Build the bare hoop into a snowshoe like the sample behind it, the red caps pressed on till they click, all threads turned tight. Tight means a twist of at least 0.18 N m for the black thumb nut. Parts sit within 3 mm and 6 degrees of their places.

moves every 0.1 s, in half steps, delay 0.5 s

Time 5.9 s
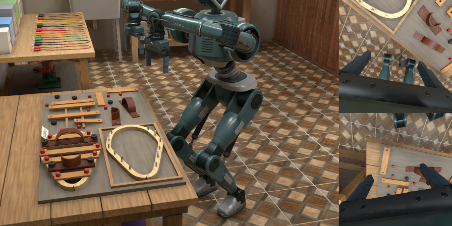C524 R453653782500600500563500422110e441608854 L484648695500600500437500578110e554604671

hold
B501501500
B503504501
B506507501
B509511502
B512515502
B514518503
B517521503
B520524504
B522528505
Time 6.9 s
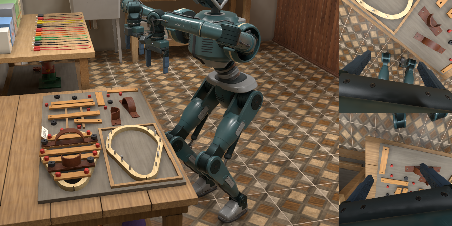C524 R453653779500600500563500422110e441608850 L484648692500600500437500578110e554604668

B524530505
B526532505
B527534505
B528536506
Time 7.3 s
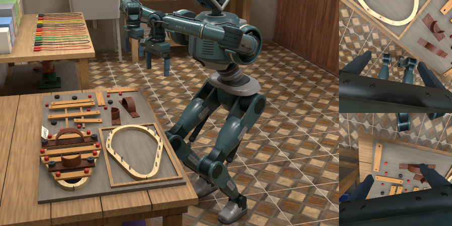C524 R453653768500600500564500423110e440608838 L485648681500600500437500577110e555604656

B529537506
B530538506
B531538506
B531538507
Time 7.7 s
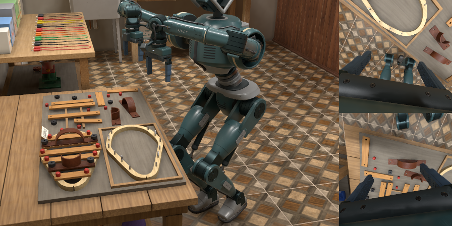C524 R453653749500600500565500424110e439608818 L487648663500600500435500576110e558604639

B531539507
B531539506
B530538506
B529536506
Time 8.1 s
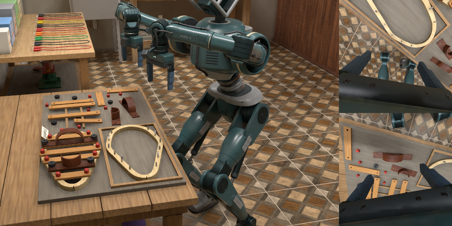C524 R454653726500600500566500425110e439608795 L489648641500600500434500575110e561604617

B528536506
B527534505
B525531505
B523528505
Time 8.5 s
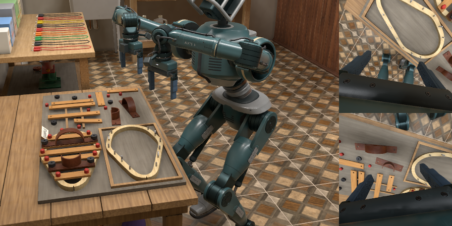C524 R456653702500600501568501427110e439608771 L492648617500600500432500574110e564604596

B521526504
B518523504
B516521503
B514517503
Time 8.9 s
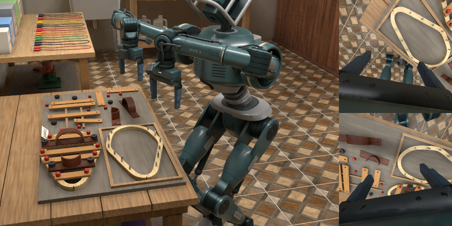C524 R457653681500600500569500428110e440608750 L495648597500600500431500573110e568604577

B511513502
B508510502
B505506501
hold
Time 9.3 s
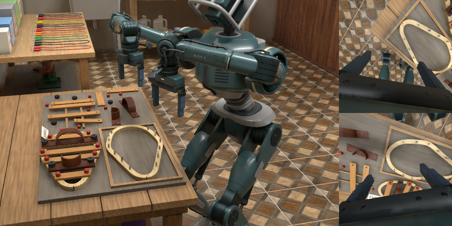C524 R459653666500600500570500429110e440608735 L498648582500600500430500572110e570604564

hold
hold
hold
hold
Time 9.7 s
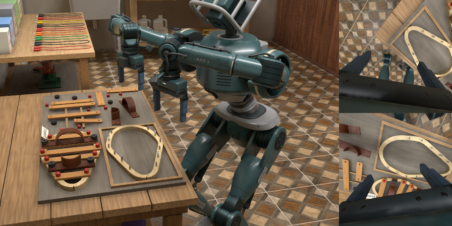C524 R459653658500600500570500429110e440608729 L499648575500600500430500571110e571604558

R490510507500502500500 L513500494
R478522514500504500460 L531500486
R462536523500508500460 L554500476
R449548533500512500460 L573500467
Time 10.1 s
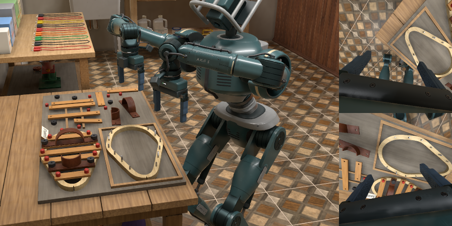C524 R459653658500600500571500429110e440608729 L499648575500600500430500571110e571604558

R434562540500518500460 L587500462
R427570544499522501460 L590500460
R421576549499524501468 L594500459500500500500e596514497
R421574549500526500500 L594500459
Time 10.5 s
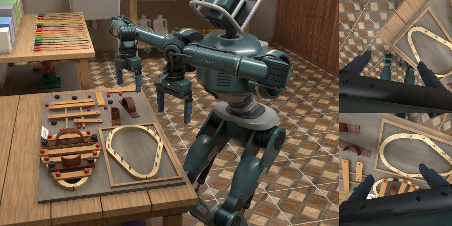C524 R455657661500600500568500427099e441612733 L505648572500600500430500571110e578605556

R422572551501526501500 L593500460
R419572551501524501500 L592500458
R418568552501524501500 L586500461
R418564552500522500500 L580500463
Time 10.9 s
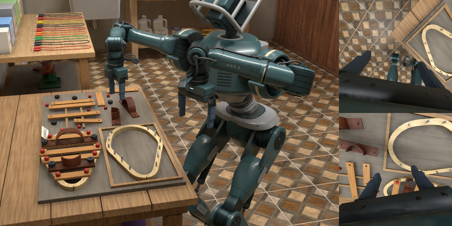C524 R440672670500600500556499417063e444621745 L525648563500600500430500571110e598608554

R422548548499518501500 L561500472
R431530543500514503500 L541500482
R455522527501510501500 L519500491
R475522514
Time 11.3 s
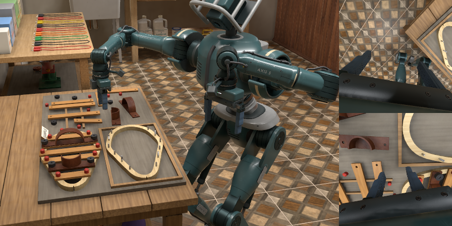C524 R423687682500600500540500408049e447627751 L545648554500600500430500571110e617614556

R491516505
hold
hold
hold
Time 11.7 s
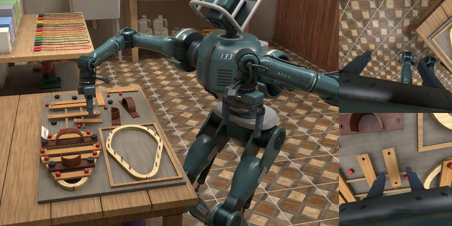C524 R409695691500600500529500404049e448629753 L554648550500600500430500571110e625617559

R501508499494500514490
R504518499490500525500
R503526500492500518500
R499528499
R499518499
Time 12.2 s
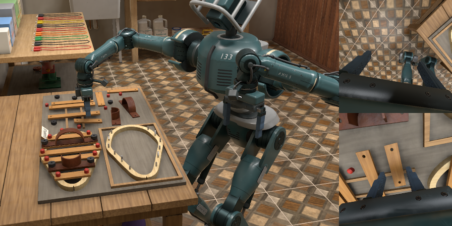C524 R408698692500600501529501404049e448629753 L554648550500600500430500571110e624617558

R500506500
hold
hold
R499506499
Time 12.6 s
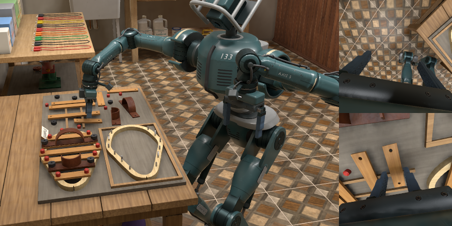C524 R408702692488599495529499404039e450630757 L554648550500600500430500571110e624617558

R497510500501500501500
R497514500
R499514499
R499512499
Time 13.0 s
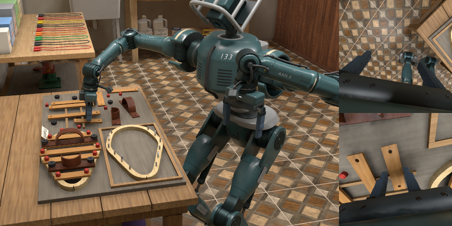C524 R408703691488599495529499404039e450630756 L554648550500600500430500571110e624617558

R499510501
R499506501
R500502500
hold
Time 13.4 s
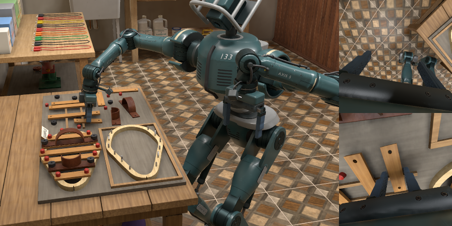C524 R407706691487599496529500404039e450630755 L554648550500600500430500571110e624617558

R500500500500500500462
R500500500
hold
hold
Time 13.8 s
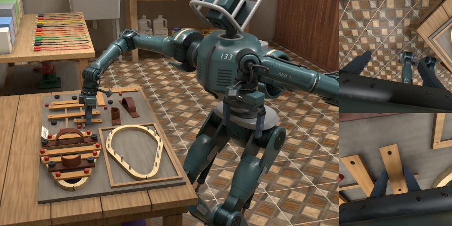C524 R407707691487599496529500404039e449631755 L554648550500600500430500571110e624617558

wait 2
R500494500
R500486500
R500476500502500493500
R500472500504500486500e492488488 Le500502500
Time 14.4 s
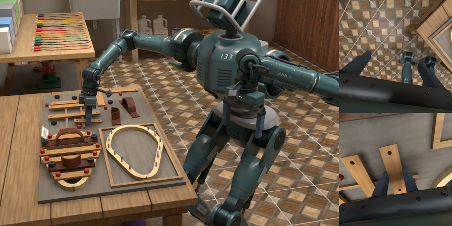C524 R407707691487599496529500404033e449631755 L554648550500600500430500571110e624617558

R501468499505500485500
R501470499505500485500
R500482500503500489500
hold
hold
